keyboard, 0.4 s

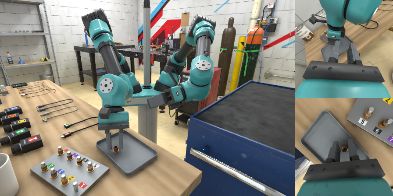R -102 337 444, 8 85 -52, -99 0 -15, 25. L 16 241 564, -94 23 -26, -12 49 87, 25. Camera 1250, 0 37 93, 100 0 0

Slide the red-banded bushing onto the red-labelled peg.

R> f3
